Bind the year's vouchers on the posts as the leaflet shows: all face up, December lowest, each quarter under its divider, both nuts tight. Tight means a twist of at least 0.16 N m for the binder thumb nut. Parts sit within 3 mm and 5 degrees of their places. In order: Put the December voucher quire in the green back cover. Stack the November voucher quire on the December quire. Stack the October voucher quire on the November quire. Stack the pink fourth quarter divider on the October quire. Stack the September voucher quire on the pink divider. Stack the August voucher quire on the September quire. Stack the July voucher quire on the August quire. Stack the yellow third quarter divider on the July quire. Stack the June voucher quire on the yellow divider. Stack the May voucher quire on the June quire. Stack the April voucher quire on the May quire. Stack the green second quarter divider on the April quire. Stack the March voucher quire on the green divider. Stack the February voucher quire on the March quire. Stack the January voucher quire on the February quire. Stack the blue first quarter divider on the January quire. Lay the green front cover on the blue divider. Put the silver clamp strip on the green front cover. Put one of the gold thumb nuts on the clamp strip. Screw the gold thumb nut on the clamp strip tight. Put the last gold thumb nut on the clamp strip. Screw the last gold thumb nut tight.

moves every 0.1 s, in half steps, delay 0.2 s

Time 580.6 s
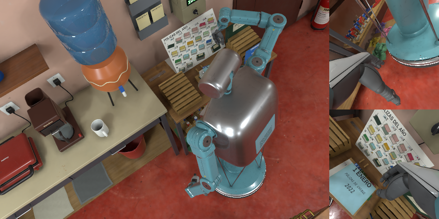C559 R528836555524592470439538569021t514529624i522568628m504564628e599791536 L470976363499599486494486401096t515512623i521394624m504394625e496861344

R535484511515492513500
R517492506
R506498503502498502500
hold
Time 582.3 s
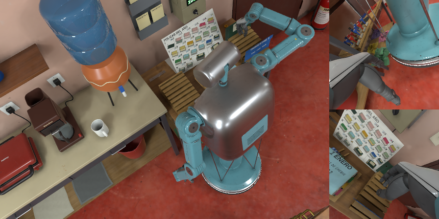C559 R561832563511598483446521582021t514529624i522568628m504564628e629795514 L455976386496599486473486405096t515512623i521394624m504394625e476861362

hold
hold
R520504500507500505500t501504500i499490498m500494498
R542510502515500511500t501505500
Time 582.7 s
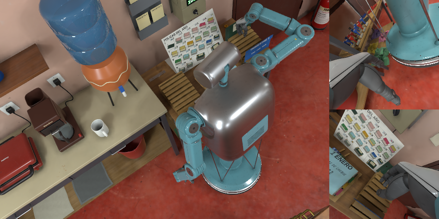C559 R561832563512598483446521582021t514529624i522568628m504564628e629795514 L455976385496599487473486405096t515512623i521394624m504394625e476861361

R565514504521500514500
R575518505526500518500t501500500i500497499m500498499
R579520505530500519500t501504499i500495499m500497499e536540388
R576524501530500519500t500499500i500499500m500500499e522546392
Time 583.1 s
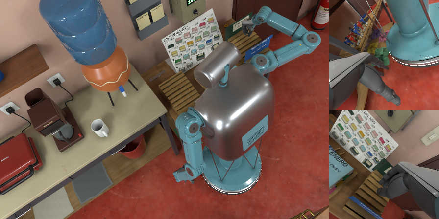C559 R571834564504600494445507583009t515534624i521558626m504558626e635798503 L455976386496599487473486405096t515512623i521394624m504394625e476861361

R566534496528500520500t500504499i500498499m500499499e514548392
R553544491528500518500t500501500i500502500m500501500e501548400
R533544485523500514500t500501501e495542420
R517538484517500510500e491536443
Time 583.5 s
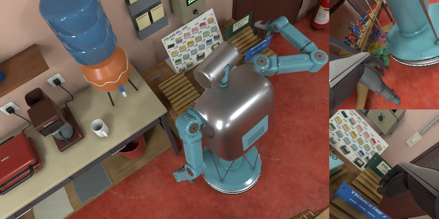C559 R585840565489598516446481582005t515536624i521555625m504557625e641807480 L455976386496599487473486405096t515512623i521394624m504394625e476861362

R505524491509500507500
R502510498
hold
hold
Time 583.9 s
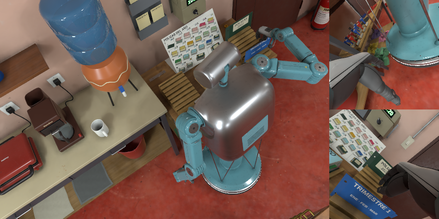C559 R588847563483595526448468579006t515536625i521557625m504557625e639814467 L455976385496599487473486405096t515512623i521394624m504394625e476861362

R500512500e504484502
R498526500e506476503
R498530500e506478503
R498526500e504484504
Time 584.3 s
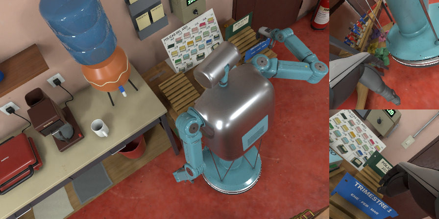C559 R588848563483595526448469579006t515536625i521557625m504557625e639813467 L455976386496599487473486405096t515512623i521394624m504394625e476861362

R500524500e503486506
R500524500e503488506
R500522500e503488506
R500518500e503488506
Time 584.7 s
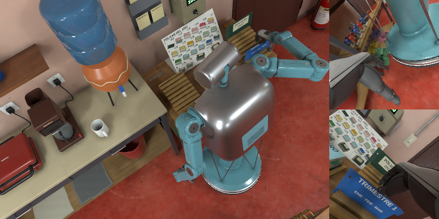C559 R588854563483595526448469579006t515536625i521557625m504557625e640809468 L455976386496599487473486405096t515512623i521394624m504394625e476861362

R500518500e503486508
R500516500e503486508
R502512496e502484504
R503510494e502486500
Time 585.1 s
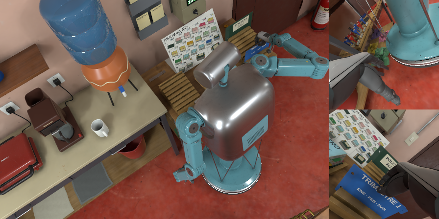C559 R588858563483595526448469579006t515536625i521557625m504557625e641807469 L455976385496599486473486405096t515512623i521394624m504394625e476861361

R504506496e502490498
hold
hold
hold
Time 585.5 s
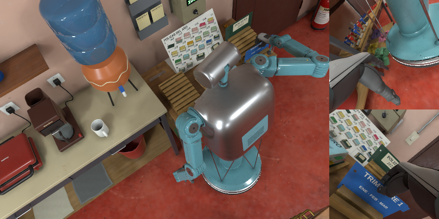C559 R589860562483595526448469579006t515536625i521557625m504558625e641804469 L455976386496599487473486405096t515512623i521394624m504394625e476861361

Rt502513495
hold
Rt502513495
Rt502512494
Rt502512494i500499500
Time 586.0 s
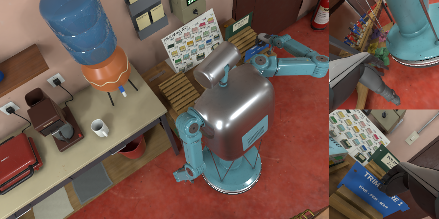C559 R589860562483595526448469579000t517545622i521558625m504558625e641804469 L455976386496599487473486405096t515512623i521394624m504394625e476861361

Rt502512494
Rt501512494
Rt501512493
Rt501511494
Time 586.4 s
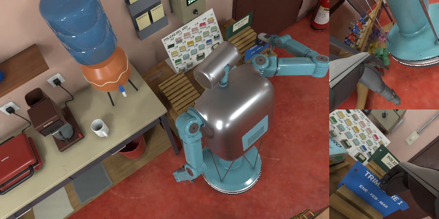C559 R589860562483595526448469579000t518549619i521561626m504561626e641804469 L455976386496599487473486405096t515512623i521394624m504394625e476861361

hold
hold
R504488496
R505472491
R505454491
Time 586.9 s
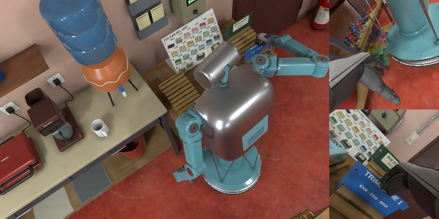C559 R589860562483595526448469579000t517551619i521562626m504562626e641804469 L455976386496599486473486405096t515512623i521394624m504394625e476861361

R502440496498500498500e501482490
R493430509491500495500e503476514
R482426520485500489500
R475428532476500484500
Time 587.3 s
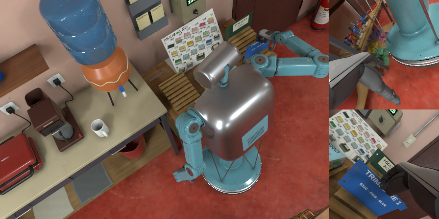C559 R589849561484595525447470580000t517551619i521562627m504562626e642800466 L455976386496599487473486405096t515512623i521394624m504394625e476861361

R469434539472500480500
R466438541470500481500t501508496
R463440540470502479500
R459446532470502479500
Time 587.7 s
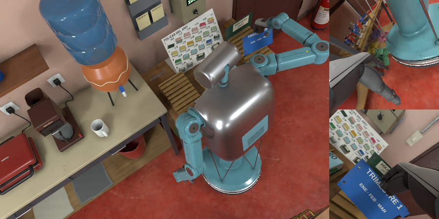C559 R584834567495600507445491583000t518552618i521563627m504561626e642791482 L455976386496599487473486405096t515512623i521394624m504394625e476861362

R454458524470500479500
R443474511468500479500
R434490500468500479500
R422510485470500479500
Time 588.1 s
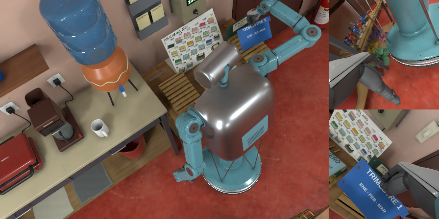C559 R576824573510598485446518582000t518552618i521563627m504561626e634788506 L455976386496599486473486405096t515512623i521394624m504394625e476861362

R413524474472500478500
R409532468470500481500
R409534466470500481500e414520568
R409534466470500481500
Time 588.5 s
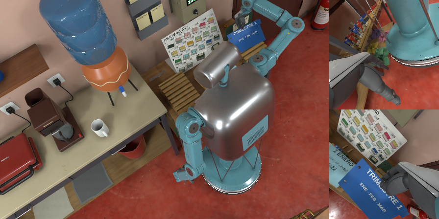C559 R559826568524590463451544575000t518552618i521563627m504561626e619792526 L455976386496599486473486405096t515512623i521394624m504394625e476861362

R409534466472500480500
R408536464470498481500
R408538462470498481500e397508538
R412542462470498485500e406496527
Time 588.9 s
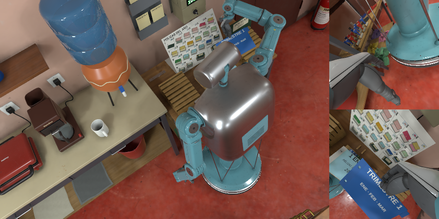C559 R540833560536575445459566563000t518552618i521563627m504561626e599796540 L455976386496599486473486405096t515512623i521394624m504394625e476861362

R418546461471496489500e407492521
R426554457469494493500e417510512
R432560456468492497500e426528503
R448564463474492500500
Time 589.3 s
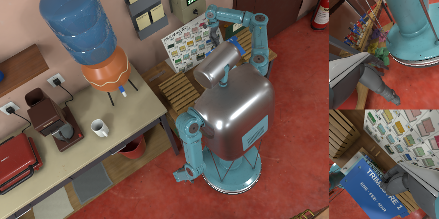C559 R522842551545556431465582545000t518552618i521563627m504561626e578797546 L455976386496599486473486405096t515512623i521394624m504394625e476861361

R463562473482494502500
R483550486490498503500
R493534495
R500516500
